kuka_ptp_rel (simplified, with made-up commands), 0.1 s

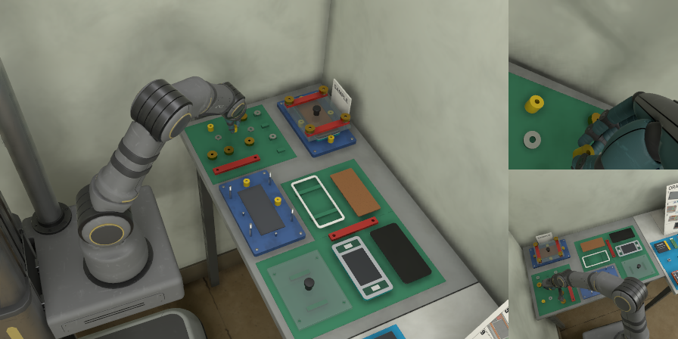R joints 6 28 42 113 4 14 -37, 423 291 846, 0 0 -100, 50 87 0, 8, tips 13 30 105, 18 50 106, 4 51 106. Torso joints 475. Base. Camera 89 -765 1923, 23 62 -75, 94 -35 0

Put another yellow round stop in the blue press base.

PTP_REL {A1 5.81, A2 -2.66, A3 2.72, A4 3.57, A5 2.15, A6 -1.14, A7 -0.85}
GRIP(0.0)
